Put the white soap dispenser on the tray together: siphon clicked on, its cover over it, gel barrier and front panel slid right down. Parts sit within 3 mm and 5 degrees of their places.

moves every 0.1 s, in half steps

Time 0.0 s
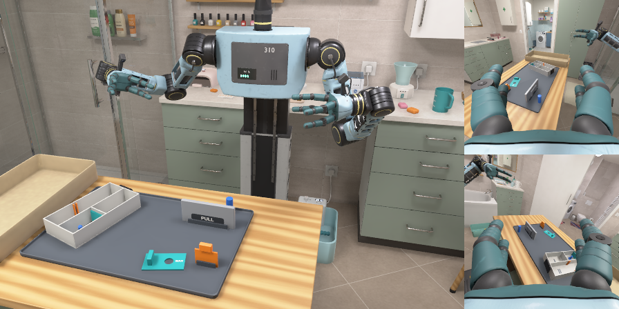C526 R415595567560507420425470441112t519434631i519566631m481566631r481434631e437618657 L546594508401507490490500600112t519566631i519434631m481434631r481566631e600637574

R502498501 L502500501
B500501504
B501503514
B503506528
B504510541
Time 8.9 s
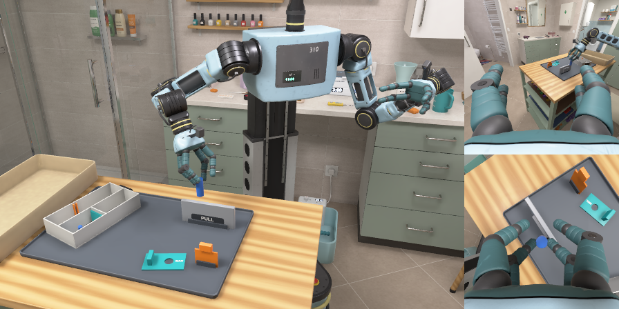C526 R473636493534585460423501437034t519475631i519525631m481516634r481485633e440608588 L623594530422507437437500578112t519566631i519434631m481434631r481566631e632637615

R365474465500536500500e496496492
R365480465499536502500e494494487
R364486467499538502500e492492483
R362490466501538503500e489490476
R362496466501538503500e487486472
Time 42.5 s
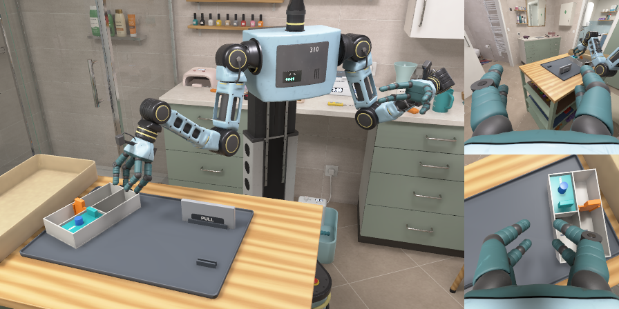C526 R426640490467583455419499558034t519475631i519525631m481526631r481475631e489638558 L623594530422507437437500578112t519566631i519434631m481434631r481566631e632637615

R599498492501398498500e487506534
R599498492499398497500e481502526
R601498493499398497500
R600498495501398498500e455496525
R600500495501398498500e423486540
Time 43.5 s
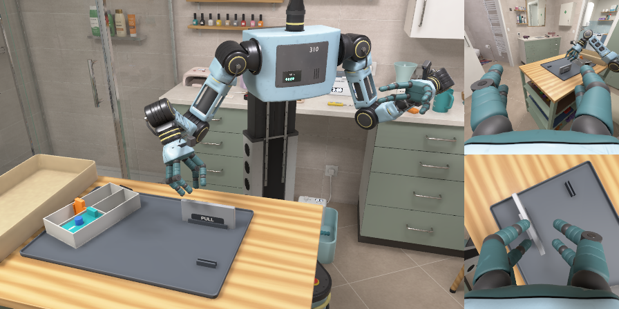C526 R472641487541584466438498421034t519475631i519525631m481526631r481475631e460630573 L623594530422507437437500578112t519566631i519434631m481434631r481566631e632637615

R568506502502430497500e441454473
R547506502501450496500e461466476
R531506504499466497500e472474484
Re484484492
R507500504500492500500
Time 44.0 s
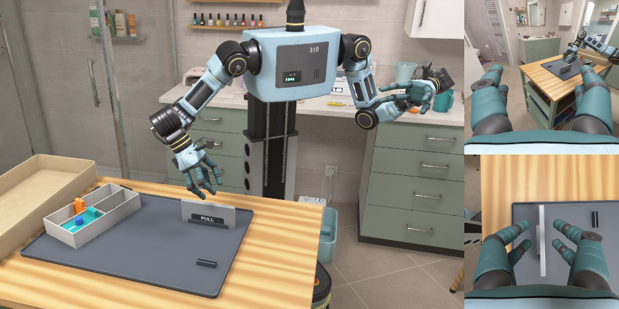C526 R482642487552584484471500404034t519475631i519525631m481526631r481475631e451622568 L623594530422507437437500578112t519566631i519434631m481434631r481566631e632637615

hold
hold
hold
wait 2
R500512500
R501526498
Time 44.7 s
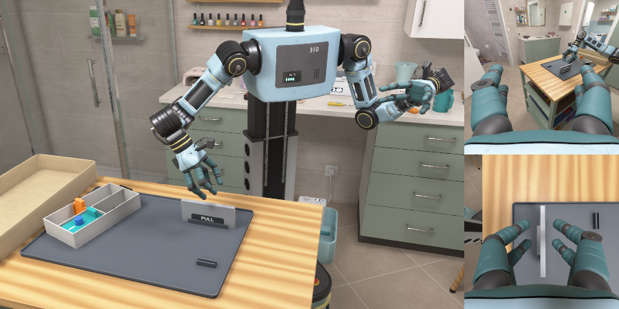C526 R482643487552584484472500404034t519475631i519525631m481526631r481475631e451622568 L623594530422507437437500578112t519566631i519434631m481434631r481566631e632637615

R501540498
R503546499
R501542498
R503534499
R502518501
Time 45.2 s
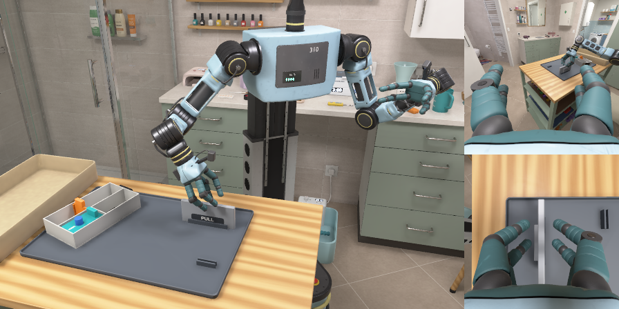C526 R483652487552584485472500404034t519475631i519525631m481526631r481475631e452623569 L623594530422507437437500578112t519566631i519434631m481434631r481566631e632637615

R501508503
hold
hold
hold
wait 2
Rm500484500r500515500
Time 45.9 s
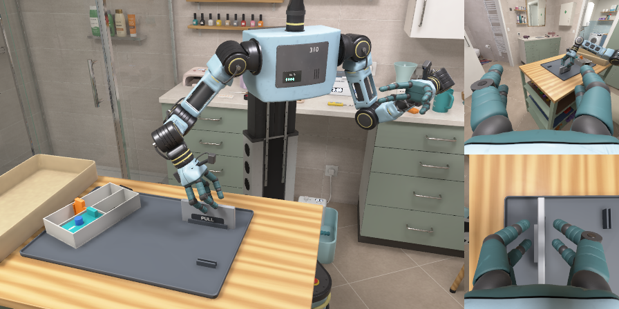C526 R483653487552584484472500404034t519475631i519525631m481525631r481475631e453624570 L623594530422507437437500578112t519566631i519434631m481434631r481566631e632637615

Rm500482498r500518498
Rm500482497r500518497
Rr500511498
Rm500487496r500513496
Rm500483495r500516495
hold
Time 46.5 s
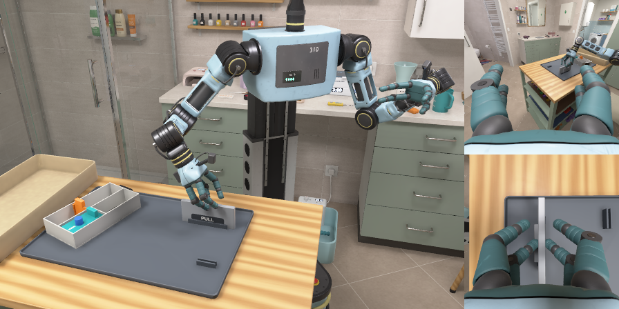C526 R483653487552584484472500404034t519475631i519525631m481511632r481488632e453624570 L623594530422507437437500578112t519566631i519434631m481434631r481566631e632637615

Rm500484494r500516494
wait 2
R502486501
R499470502499502497500
R492446504499510497500
R483434508501524498500
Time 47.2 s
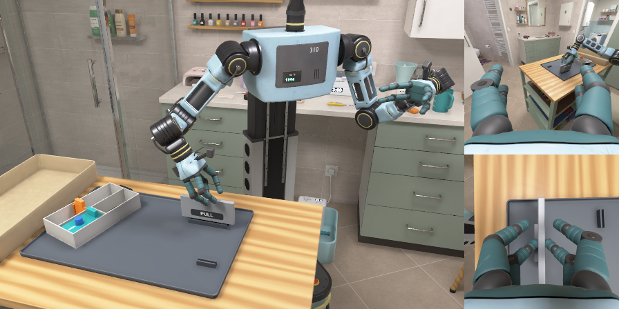C526 R482647487552584483468500405034t519475631i519525631m481511632r481488632e452623569 L623594530422507437437500578112t519566631i519434631m481434631r481566631e632637615

R466434518500548500500
R450446524500572500500
R436458532501588498500
R432468534503594499500
R429478534503598499500
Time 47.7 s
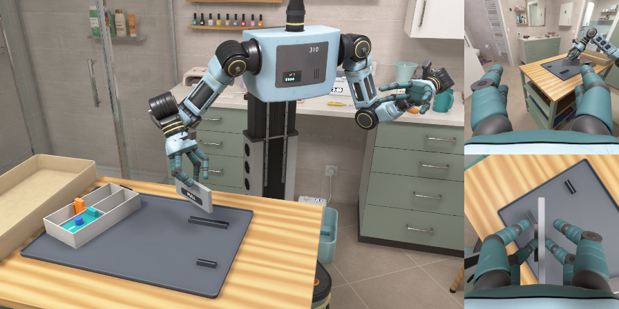C526 R469637492535584458422501438034t519475631i519525631m481511632r481488632e455626581 L623594530422507437437500578112t519566631i519434631m481434631r481566631e632637615

R429484534501598498500
R428488536501598498500
R427488538500598500500
R427490540502598501500
R429492542500600500500
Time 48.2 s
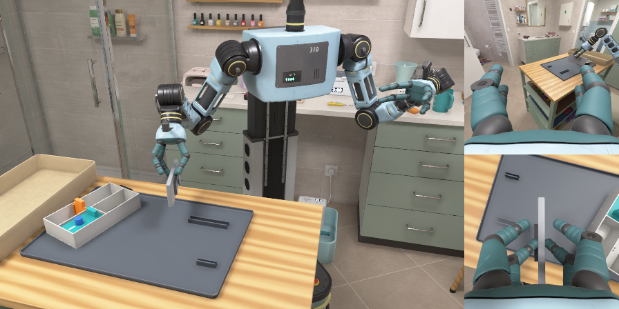C526 R452634499497584446400502508034t519475631i519525631m481511632r481488632e464630591 L623594530422507437437500578112t519566631i519434631m481434631r481566631e632637615

R429496542501600498500
R431496543500600500500
R431498543500598500500
R432498544500598500500e511510476
R434500545500598500500e504508469
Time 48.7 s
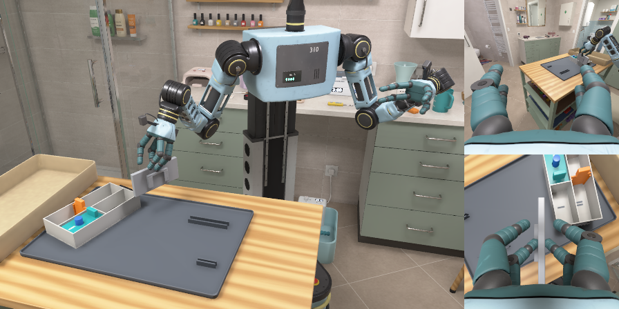C526 R436634509462584462433504574034t519475631i519525631m481511632r481488632e471634589 L623594530422507437437500578112t519566631i519434631m481434631r481566631e632637615

R436502546500600500500e498506460
R438504543502596501500e498506453
R440502539502592501500e518514433
R442504540501592503500e570526388
R445508543500594500500e590524365
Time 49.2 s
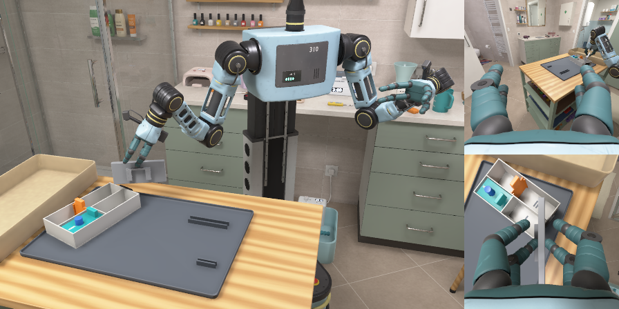C526 R421634519446584495499505600034t519475631i519525631m481511632r481488632e475637576 L623594530422507437437500578112t519566631i519434631m481434631r481566631e632637615

R452514540500592500500e577508371
R457514536502586501500e551490387
R464518529503570502500e538484410
R473524523502552501500e533484433
R484528513502530501500e529490457
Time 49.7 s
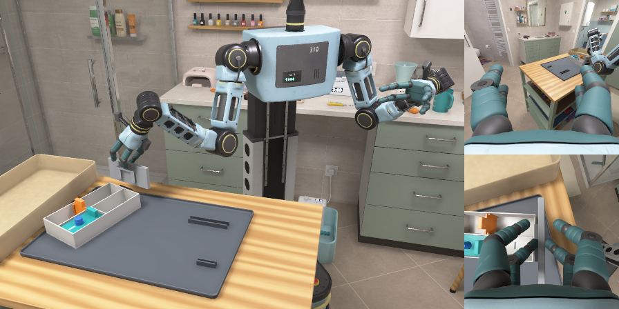C526 R413639526452585524552504586034t519475631i519525631m481511632r481488632e487636553 L623594530422507437437500578112t519566631i519434631m481434631r481566631e632637615

R494528506502514501500e528494476
R499520502e521498490
hold
hold
hold
hold
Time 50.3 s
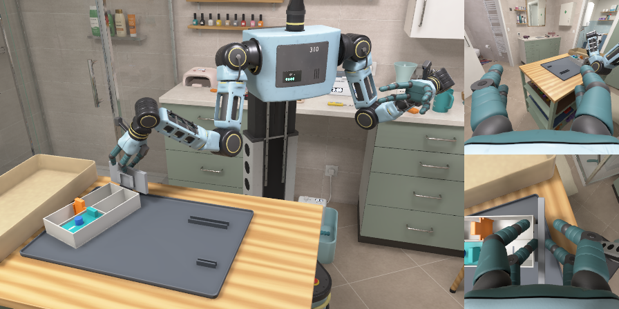C526 R412642526453584527554504584034t519475631i519525631m481511632r481488632e491635550 L623594530422507437437500578112t519566631i519434631m481434631r481566631e632637615

R502500501
hold
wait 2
R498498499
R497498498e507496486
R494498494e512494479
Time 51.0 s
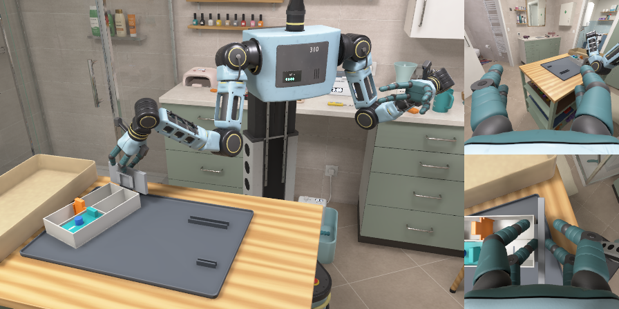C526 R412642526453584527554504584034t519475631i519525631m481511632r481488632e491635549 L623594530422507437437500578112t519566631i519434631m481434631r481566631e632637615

R497500493499500502500e514492478
R498500496e516494484
R500502500e517494485
R501506503e518494488
R501510503e518494488
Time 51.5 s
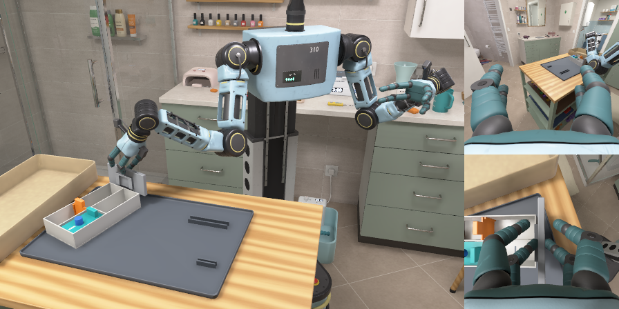C526 R412643525452584526554505584034t519475631i519525631m481511632r481488632e495634545 L623594530422507437437500578112t519566631i519434631m481434631r481566631e632637615

R500514500e518496491
R500516500e518496491
Re513498494
R501504503
hold
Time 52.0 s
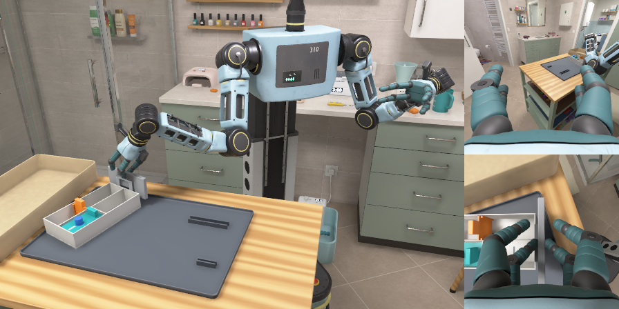C526 R412646525452584527554504584034t519475631i519525631m481511632r481488632e498633544 L623594530422507437437500578112t519566631i519434631m481434631r481566631e632637615

hold
hold
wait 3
R500504500502500497500
R497508498505500496500
R497514498
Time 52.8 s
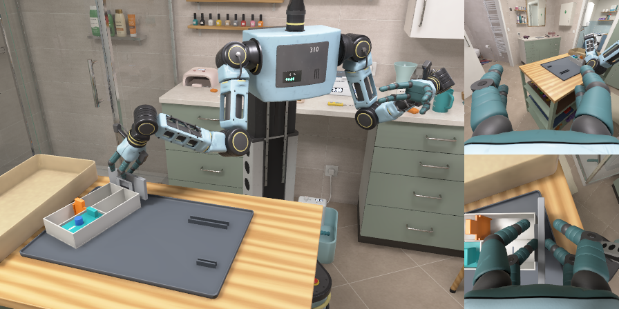C526 R411647524454584528554502584034t519475631i519525631m481511632r481488632e497633543 L623594530422507437437500578112t519566631i519434631m481434631r481566631e632637615

R497520501
R501522503
R501524503
R501520503
R501516503
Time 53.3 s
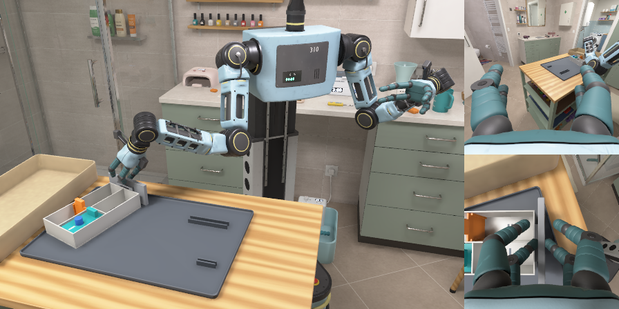C526 R411652524454584529555502584034t519475631i519525631m481511632r481488632e498633544 L623594530422507437437500578112t519566631i519434631m481434631r481566631e632637615

hold
hold
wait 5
Rm500492497r500508497
R499496502m500501500r500501500
R499484502t500498500i500502500m500502500r500498500
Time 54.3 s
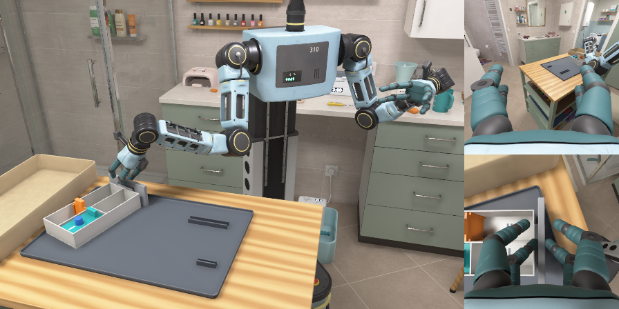C526 R411652524454584528554502584034t519475631i519525631m481513633r481487633e498633545 L623594530422507437437500578112t519566631i519434631m481434631r481566631e632637615

R499466502t500495500i500505500m500504500r500496500
R502432501t500489500i500511500m500515499r500484499e501478460
R506402502m500522498r500478498e511456430
R515378503t500497500i500504500m500517499r500483499e522436409
R524374504m500509499r500491499e531424407
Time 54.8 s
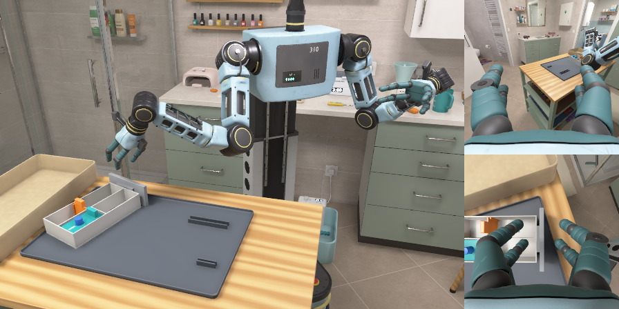C526 R413634524454584528554502584052t519466631i519534631m481532632r481468632e500627534 L623594530422507437437500578112t519566631i519434631m481434631r481566631e632637615

R539394507e544426423
R549424509i500499500e549446451
R547460509e545474482
R536486507r500501500
R521500504
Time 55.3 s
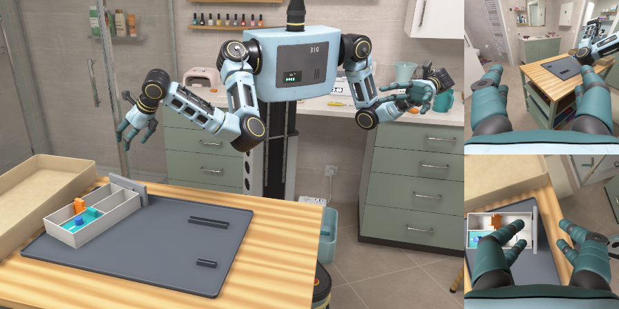C526 R422621525453584528554502584050t519467631i519534631m481533631r481467631e509617525 L624594530422507437437500578112t519566631i519434631m481434631r481566631e632637615

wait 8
R499500502
hold
hold
hold
hold
R502500501
hold
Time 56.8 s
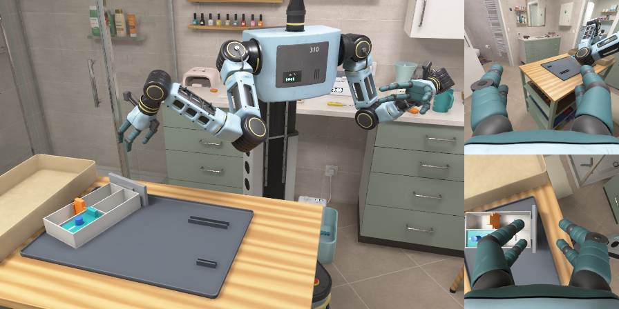C526 R422622525454584528554502584050t519467631i519534631m481533631r481467631e510617525 L623594530422507437437500578112t519566631i519434631m481434631r481566631e632637615

hold
hold
hold
hold
hold
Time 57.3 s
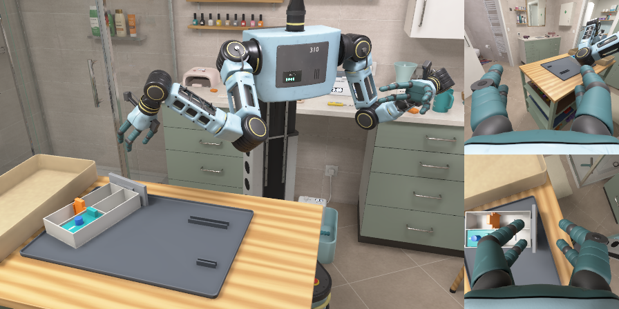C526 R423622525454584528554502584050t519467631i519534631m481533631r481467631e510617525 L623594530422507437437500578112t519566631i519434631m481434631r481566631e632637615

hold
hold
hold
hold
hold
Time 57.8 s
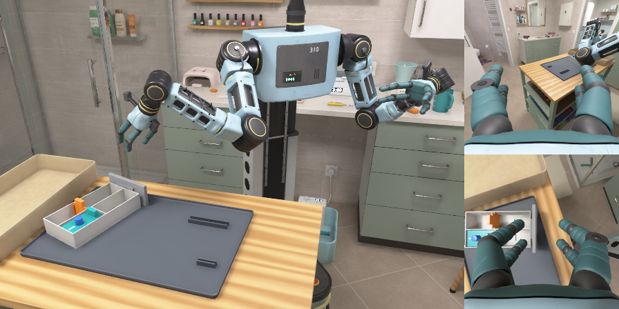C526 R423622525454584528554502584050t519467631i519534631m481533631r481467631e510617525 L623594530422507437437500578112t519566631i519434631m481434631r481566631e632637615

done
